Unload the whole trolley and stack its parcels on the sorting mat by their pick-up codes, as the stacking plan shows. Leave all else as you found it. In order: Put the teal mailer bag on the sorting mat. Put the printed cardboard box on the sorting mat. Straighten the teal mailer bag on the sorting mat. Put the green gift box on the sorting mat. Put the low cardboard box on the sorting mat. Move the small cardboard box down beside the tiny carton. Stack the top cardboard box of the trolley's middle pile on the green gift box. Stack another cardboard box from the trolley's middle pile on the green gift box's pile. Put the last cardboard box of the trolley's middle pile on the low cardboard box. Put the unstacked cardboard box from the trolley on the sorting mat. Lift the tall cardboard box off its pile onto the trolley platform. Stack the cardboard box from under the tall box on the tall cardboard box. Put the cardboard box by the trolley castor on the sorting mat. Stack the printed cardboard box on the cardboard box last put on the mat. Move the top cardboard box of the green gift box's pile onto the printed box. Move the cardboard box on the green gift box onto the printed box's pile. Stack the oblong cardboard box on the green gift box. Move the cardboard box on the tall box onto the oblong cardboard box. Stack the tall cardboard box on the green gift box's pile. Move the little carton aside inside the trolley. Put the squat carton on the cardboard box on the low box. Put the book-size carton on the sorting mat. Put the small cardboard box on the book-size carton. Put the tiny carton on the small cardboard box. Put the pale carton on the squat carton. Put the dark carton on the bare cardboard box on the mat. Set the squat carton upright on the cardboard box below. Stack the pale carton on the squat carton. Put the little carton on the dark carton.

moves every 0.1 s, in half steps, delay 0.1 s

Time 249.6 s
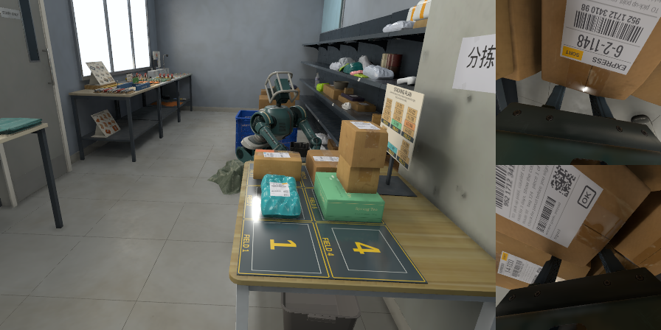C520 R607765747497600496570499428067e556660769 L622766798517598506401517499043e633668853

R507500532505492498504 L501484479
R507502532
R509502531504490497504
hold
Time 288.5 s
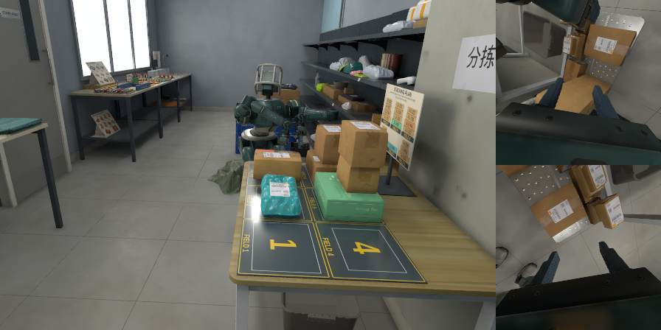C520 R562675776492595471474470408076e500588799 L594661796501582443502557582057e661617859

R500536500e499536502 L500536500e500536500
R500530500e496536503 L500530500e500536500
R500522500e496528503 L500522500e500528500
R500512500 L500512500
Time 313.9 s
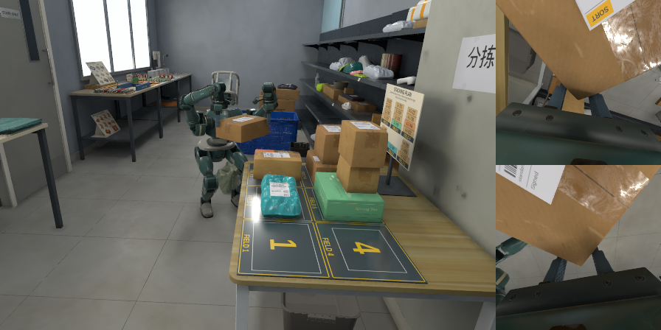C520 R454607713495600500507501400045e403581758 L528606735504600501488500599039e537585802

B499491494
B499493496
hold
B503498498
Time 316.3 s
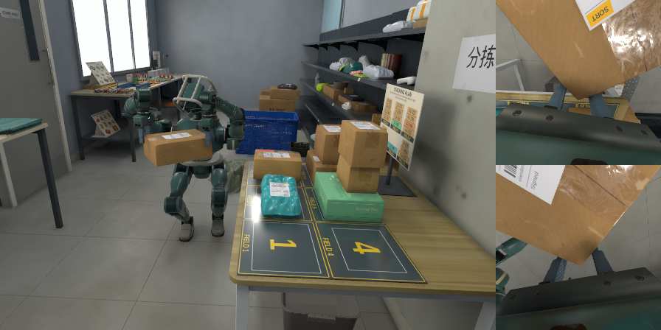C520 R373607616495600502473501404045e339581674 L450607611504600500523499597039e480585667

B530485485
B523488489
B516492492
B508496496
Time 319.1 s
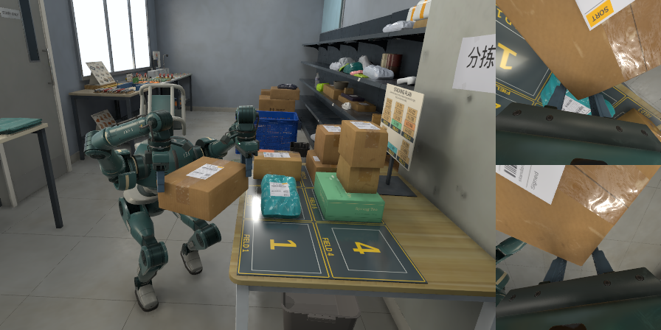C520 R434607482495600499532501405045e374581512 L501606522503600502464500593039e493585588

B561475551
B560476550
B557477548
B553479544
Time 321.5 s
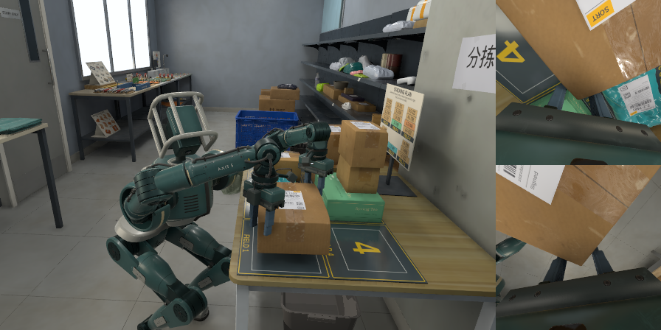C520 R509617439496600497565500424045e440583437 L555616501503600503431500573039e530587565

R498540528e489508490 L470544479e507510503
R502532528502492496500e495504496 L472534480
R508522526e501502498 L476524480
R510514525 L478516481
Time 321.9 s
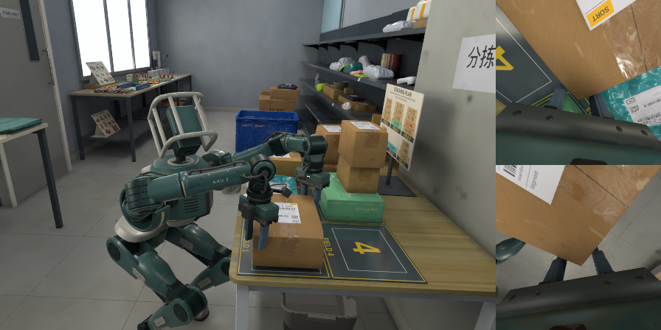C520 R506628439496600497564500423045e435587432 L554627501503600503432499574039e534591569

R512506526 L479508479
R512502526 L479504479
hold
L479496479
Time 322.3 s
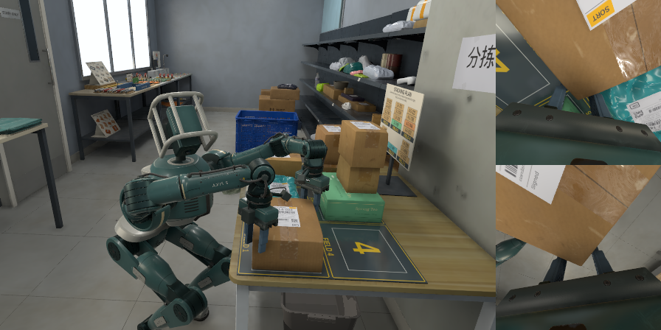C520 R507629439496600497564500424045e435588431 L554629501502600503432500574039e535592570

hold
hold
R505500518501492498529 L484494483500502500515
R500500513 L490494489
R494500504 L496494498500500500500
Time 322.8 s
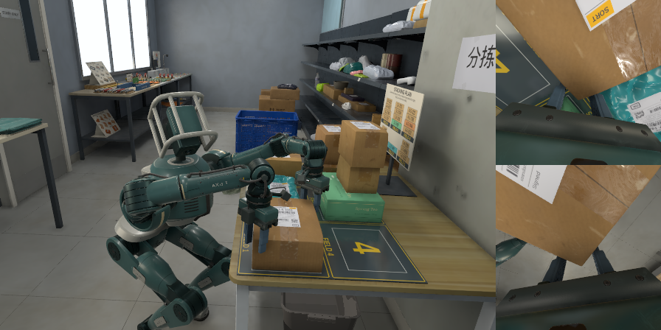C520 R506629440497600497566500424057e434588431 L553629500502600502434500575052e535592570

R487498489 L511496514
R484498483 L517498519
R485498486 L515498516
R491488491 L508488511500498500500
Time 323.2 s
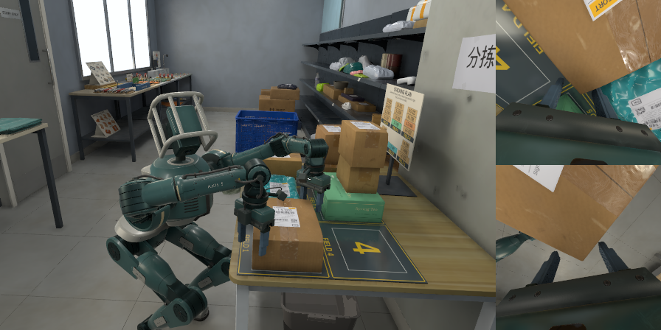C520 R504629438497600497567500426074e432589430 L555629502502600502433500574054e535593571

R497476496 L502474505500496500500
R500468500 L496460503501492498500
R500468500 L493456501499486497500
R500474500 L490454502499478497500e480472495
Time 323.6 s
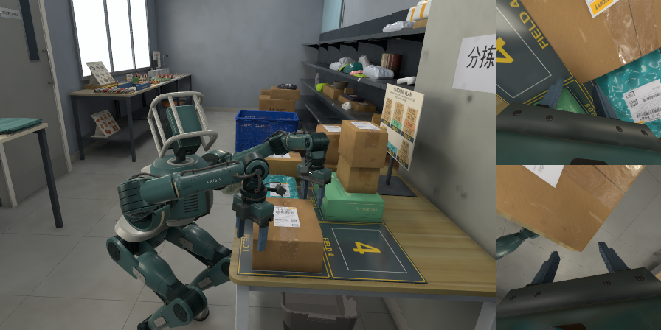C520 R503624437497600497567500426074e432588430 L555622504503600502429500571054e534591571

R502482501e502488510 L486456502500472496500
R500488500 L484458501500468496500
R500492500 L483462503498466495500
R500496500 L483466503498464495500
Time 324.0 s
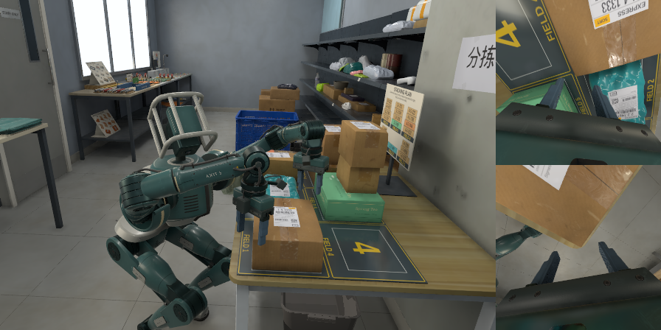C520 R503620437497600497567500426074e432585432 L552612504506600502414504551054e529584571

R500496500 L485466504500464496500
R500496500 L486468502500468496500e478472496
L488472503500474496500e474468499
R500498500 L490478502499480497500e480478499
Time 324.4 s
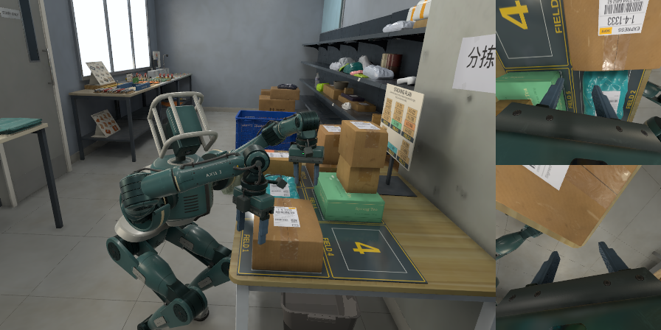C520 R503619437497600497567500426074e432585432 L549605505509600504405508529054e525578570

L495486502499486497500
L496492500
L498498499
hold
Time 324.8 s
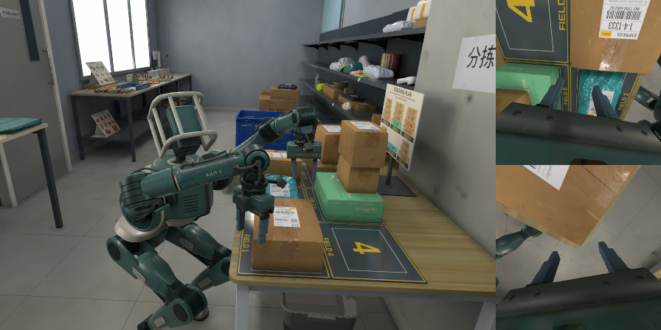C520 R503619437497600497567500426074e432585432 L548603505510599504403509523054e523577570

hold
hold
hold
R498500499
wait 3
B498501497
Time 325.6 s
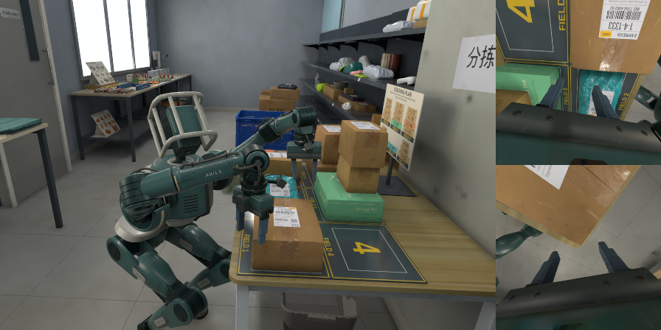C520 R503619437497600497567500426074e432585432 L548603505510599504403509523054e524577570

B491504490
B482509480
B474515470
B466520460
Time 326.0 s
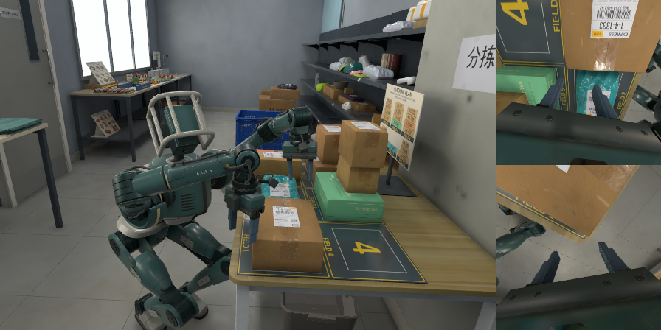C520 R493619440497600498563500422074e422585439 L541603505510599503404509528054e521577571

B459524451
B453527444
B449530438
B445533433
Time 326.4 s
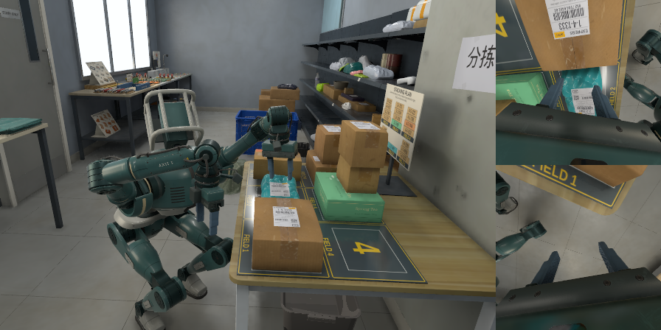C520 R468619449497600498551500414074e401585455 L525604507511599502409509542054e515577575

B444534432
B442535430
B443534431
B445533433
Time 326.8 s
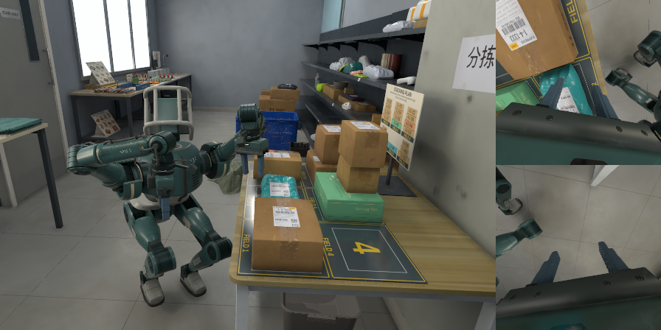C520 R429619473497600499529500404074e363585498 L498603515511599499422509562054e504577584

B449530438
B452528442
B459524450
B466519459
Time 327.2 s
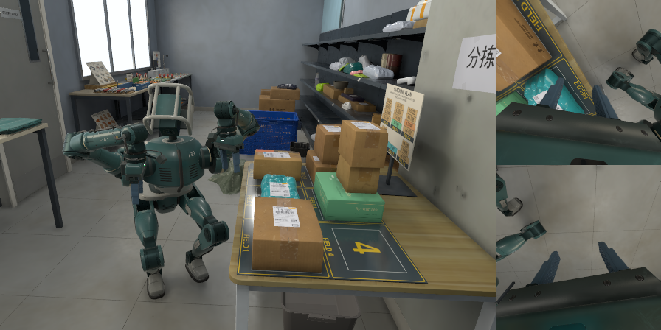C520 R405619496496600499512500401074e344585532 L481603525511599497434509574054e498577592

B473515467
B481510477
B490505488
B496502497
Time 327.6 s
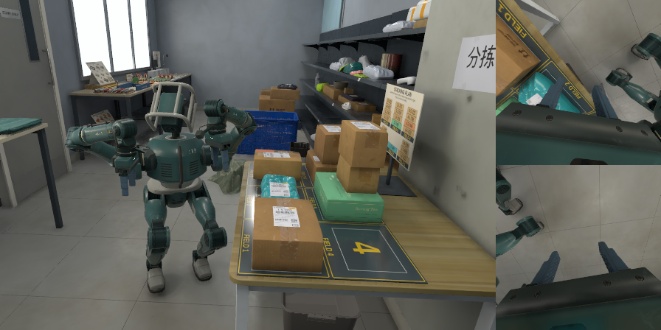C520 R396619506496600499505500400074e339585546 L474603530510599497439509579054e496577595

B495502502
B490505503
B484508504
B479511506
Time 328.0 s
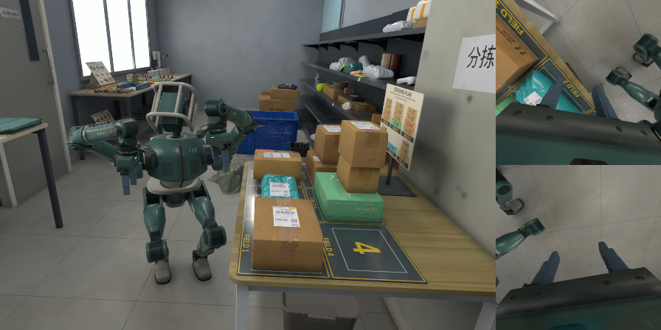C520 R397619509496600500505500400074e339585549 L475603534510599497439509579054e497577598

B473513507
B468515508
B464517510
B460520512
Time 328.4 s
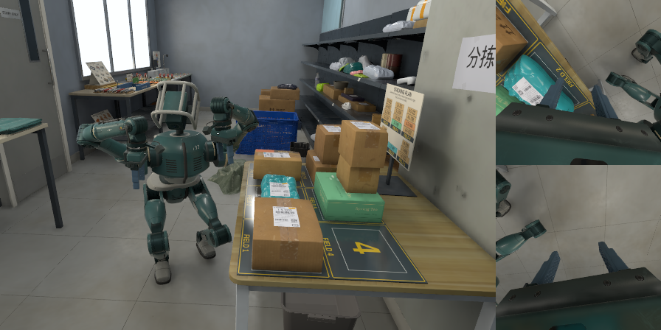C520 R403619525496600500508500400074e343585564 L479603551510599497437509577054e500577618

B456522513
B452524513
B448525514
B445526515
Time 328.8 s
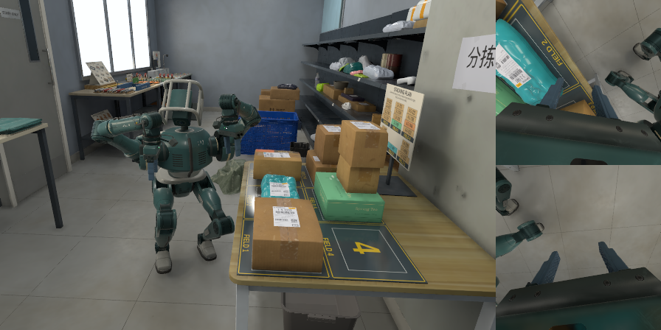C520 R409619545496600499512500401074e348585579 L485604574510599497434509575054e502577637

B443527516
B441529516
B438530517
B436531518
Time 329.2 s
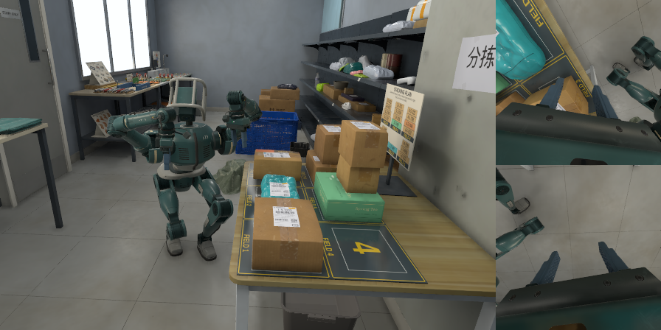C520 R417619577496600499517500401074e355585611 L492603610511599498430509571054e506577678

B435531518
B434532518
B434532518
B434531519
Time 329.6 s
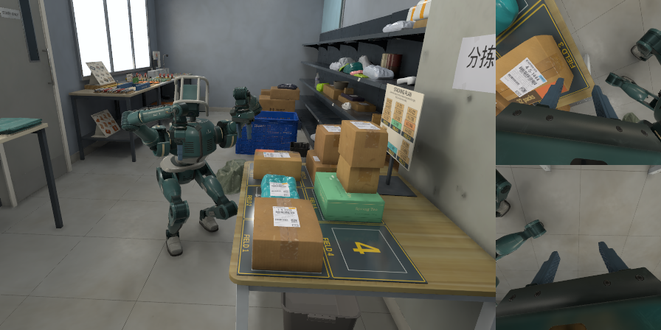C520 R424619610496600499523500403074e360585640 L496603647511599498426509567054e506577716

B436531518
B436531518
B437530517
B439529517
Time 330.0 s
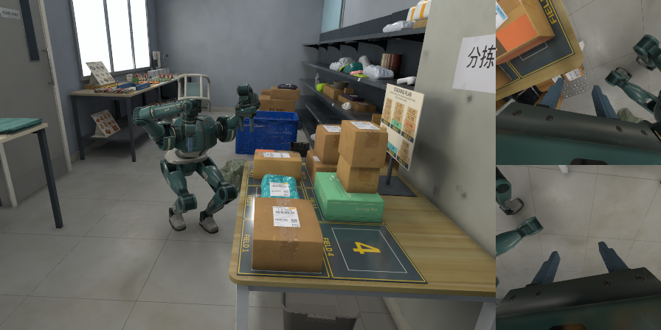C520 R428619637496600499527500404074e362585661 L499604679511599499423509563054e506577743

B442528516
B445527515
B447526515
B451524514
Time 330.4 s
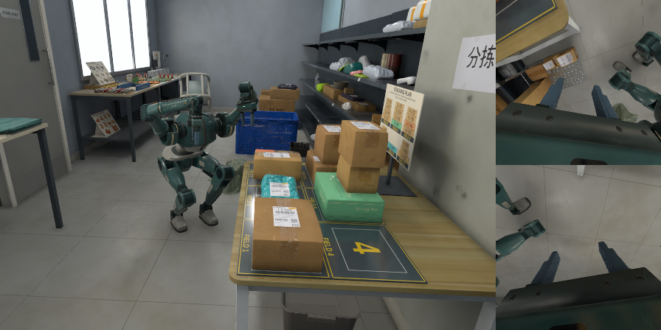C520 R431619670496600498533500405074e364585693 L499603714511599500420509559054e502577784

B455522513
B459520511
B463518510
B467516509
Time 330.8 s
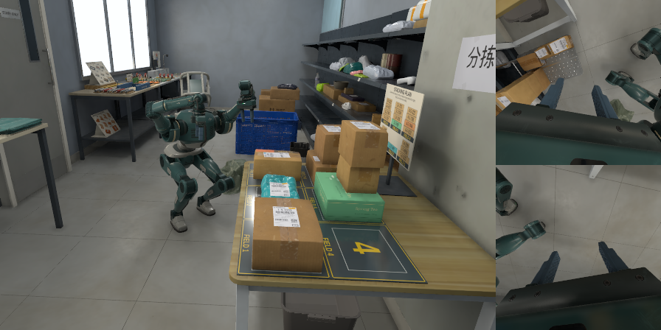C520 R432619691496600498536500407074e364585712 L499603738511599500418509556054e499577807

B473513508
B478511506
B483509505
B488506503
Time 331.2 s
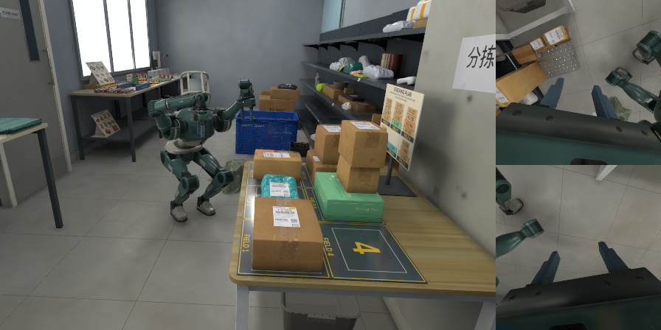C520 R433619703497600498538500407074e364585722 L498603751511599500417509555054e497577820

B494503502
hold
hold
hold
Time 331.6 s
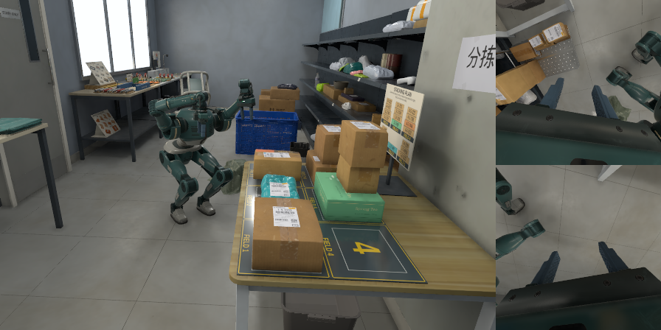C520 R433619704497600498538500408074e364585724 L498603753511599500416509554054e497577822

hold
hold
B502502505
B506504514
B510508525
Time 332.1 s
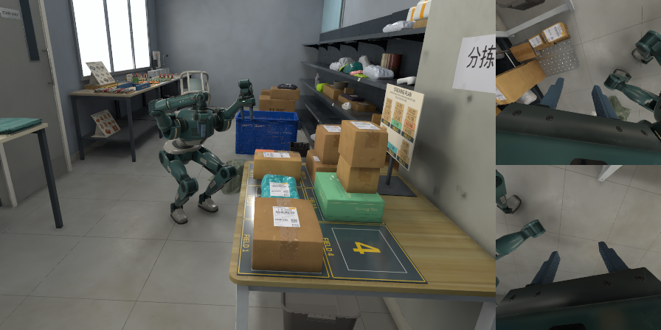C520 R435619704497600498539500408074e368585723 L499603754511599500416509553054e498577824

B514512536
B518515545
B521518554
B523520561
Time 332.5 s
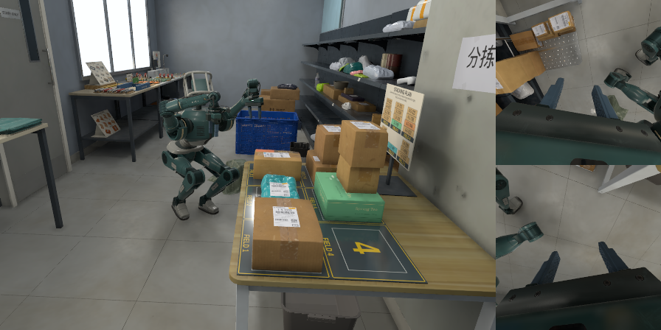C520 R454619707497600498548500412074e384585719 L514603762511599501411509545054e505577831

B526522568
B528524573
B529526577
B529527579
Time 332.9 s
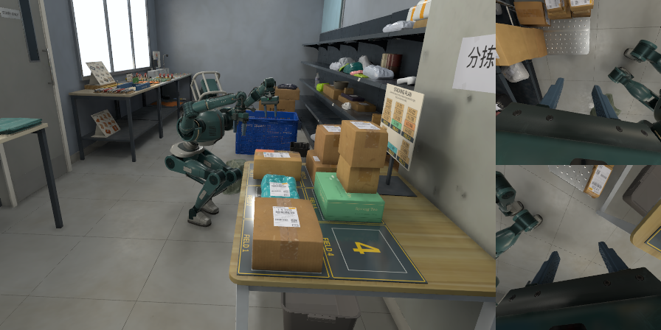C520 R493619718497600497564500424074e422585716 L540603785510599504404509526054e518577850

B529526578
B530526577
B529525575
B526523570
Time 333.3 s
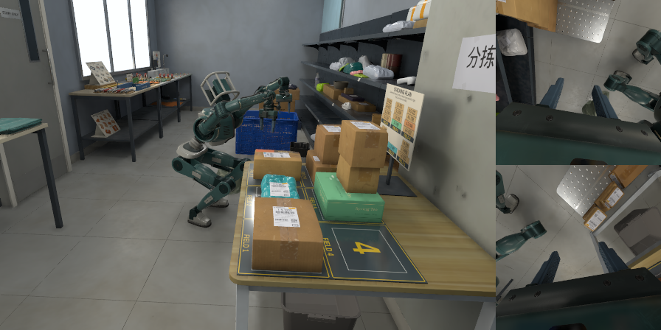C520 R540619745498600497582500443074e477585726 L568604822509599506400509500054e530577882

B524521565
B522519558
B519516549
B516513540
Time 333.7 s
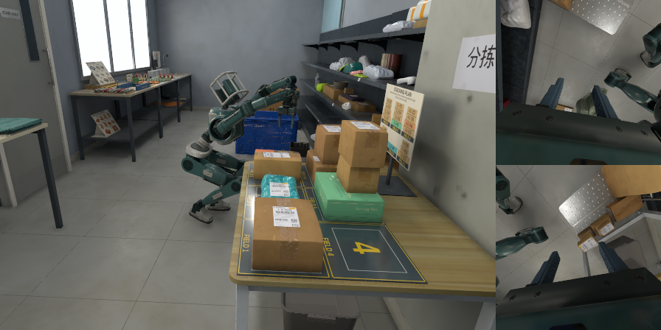C520 R568619772498600496592500460074e508585739 L581604852507599508402509481054e532577903

B512510531
B508506520
B504503509
B502502499
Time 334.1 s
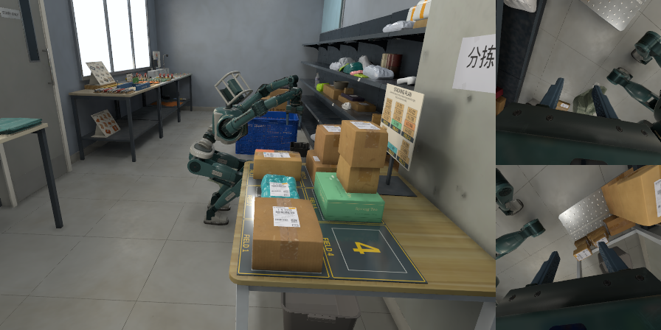C520 R579619785499600496595500468074e519585746 L585603866507599508404509473054e532577911

B503504493
B507507488
B511511484
B515515479
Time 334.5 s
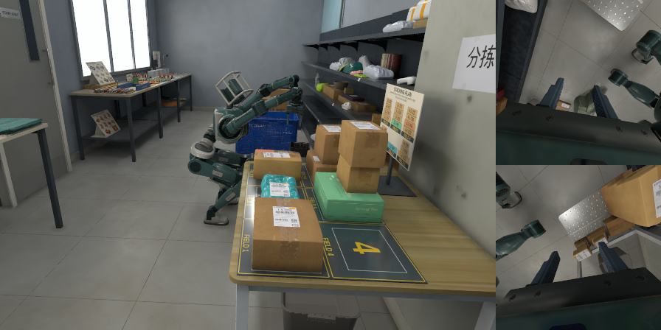C520 R579619784499600496594500465074e519585747 L587603864507599508404509475054e537577911

B518518474
B521520469
B524523465
B526526461
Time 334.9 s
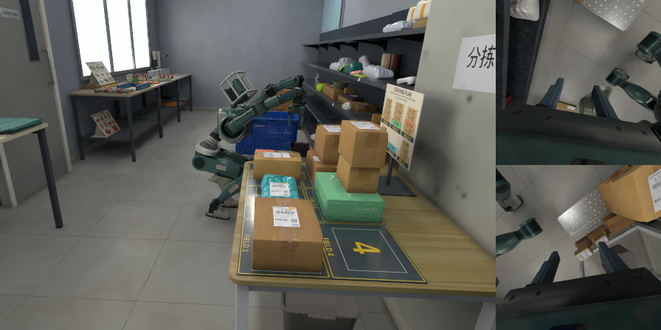C520 R582619781499600497591500458074e519585750 L597603861508599508402509484054e552577912

B528528457
B531530453
B534532450
B535534449
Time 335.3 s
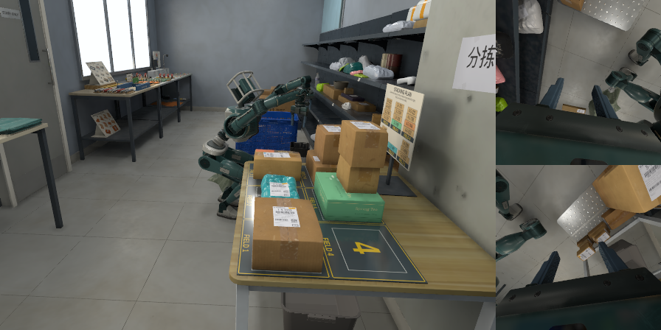C520 R586619777498600497584500446074e519585755 L612603854509599506400509497054e575577910

B535534447
B537535445
B538536443
B539537443
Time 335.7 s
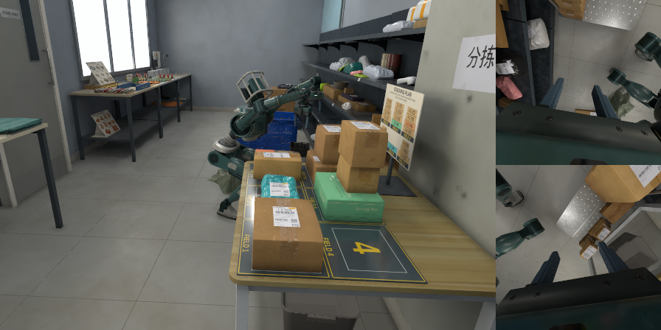C520 R590619771498600497574500433074e520585760 L628603843510599505401509513054e601577904

B539537443
B538536444
B537536444
B537536445
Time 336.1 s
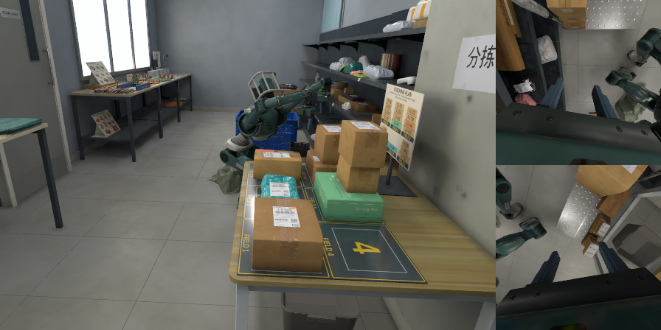C520 R593619766497600497563500422074e522585765 L641603831510599503404509528054e621577897

B535534448
B534532450
B532530452
B530529455
